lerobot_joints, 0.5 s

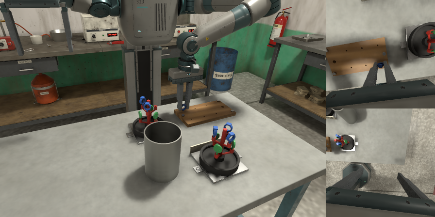R joints 135 71 -118 115 108 -97 42, 471 -441 298, 0 0 -100, 0 -100 0, 128. L joints 97 16 -115 110 88 -67 97, 508 22 40, 0 0 -100, 7 -100 0, 23. Torso joints 686. Base. Camera 1206 -316 480, -81 29 -51, 32 95 2
{"right_j1.pos": 134.7, "right_j2.pos": 71.4, "right_j3.pos": -118.3, "right_j4.pos": 115.2, "right_j5.pos": 108.1, "right_j6.pos": -97.4, "right_j7.pos": 41.5, "right_grip.pos": 100, "left_j1.pos": 96.6, "left_j2.pos": 16.5, "left_j3.pos": -114.7, "left_j4.pos": 110.4, "left_j5.pos": 88.0, "left_j6.pos": -66.5, "left_j7.pos": 97.0, "left_grip.pos": 18, "t1.pos": 685.5, "forward.pos": 0.0, "left.pos": 0.0, "turn_left.pos": 0.0}

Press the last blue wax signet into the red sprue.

{"right_j1.pos": 134.7, "right_j2.pos": 71.4, "right_j3.pos": -118.3, "right_j4.pos": 115.2, "right_j5.pos": 108.1, "right_j6.pos": -97.4, "right_j7.pos": 41.5, "right_grip.pos": 100, "left_j1.pos": 98.8, "left_j2.pos": 16.9, "left_j3.pos": -112.9, "left_j4.pos": 111.1, "left_j5.pos": 90.5, "left_j6.pos": -68.0, "left_j7.pos": 93.6, "left_grip.pos": 0, "t1.pos": 685.5, "forward.pos": 0.0, "left.pos": -0.2, "turn_left.pos": 0.0}
